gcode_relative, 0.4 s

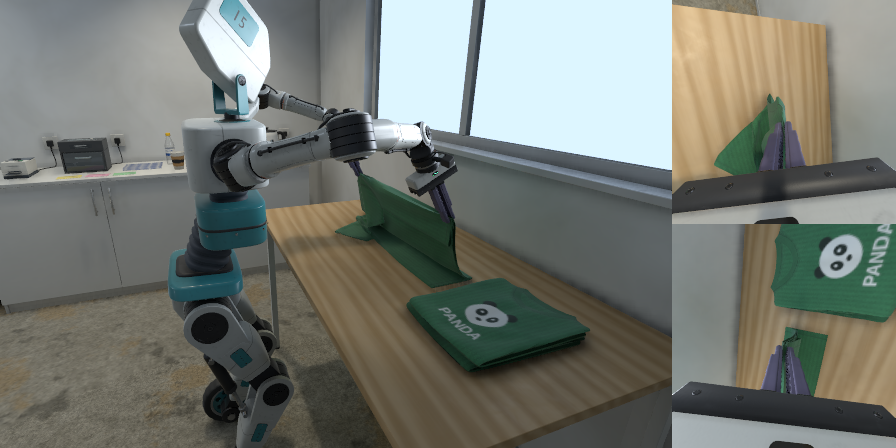R 607 -303 993, 47 0 -88, -88 0 -47, 8. L 609 325 994, 47 0 -88, 88 0 47, 5. Base. Camera -48 -1147 1338, 33 88 -34, 94 -35 0

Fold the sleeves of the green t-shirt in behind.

T1 G91 G1 X-34.0 Y-0.1 Z-30.5 A0.0 B-0.2 C0.0 S7.8
T2 G91 G1 X-35.1 Y0.0 Z-31.0 A0.0 B0.0 C0.0 S2.1
